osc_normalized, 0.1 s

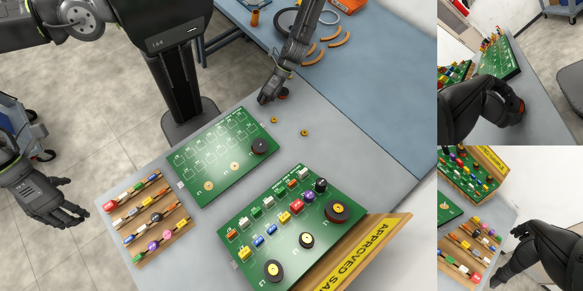R 455 -410 245, 0 0 -100, 99 14 0, 81, tips 13 -10 103, 18 89 104, 3 90 105, -11 90 102, -24 88 86. L 333 244 9, -1 0 -100, -37 93 0, 31, tips 13 -17 104, 21 -60 105, 5 -60 105, -8 -34 51, -18 -34 46. Base. Camera 658 -136 702, -32 15 -94, 48 88 -2

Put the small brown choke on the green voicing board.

[-0.002, 0.001, 0.002, 0.000, 0.000, 0.000, -1.00, 0.000, 0.000, 0.000, 0.000, 0.000, 0.000, 0.000, 0.000, 0.000, 0.000, 0.000, 0.000, 0.000, 0.000, 0.000, 0.031, -0.043, 0.100, 0.000, 0.000, 0.108, 0.60, 0.000, 0.000, 0.000, 0.000, 0.000, 0.000, 0.000, 0.000, 0.000, 0.000, 0.000, -0.009, 0.000, -0.004, -0.006, 0.000, 0.000, 0.000]
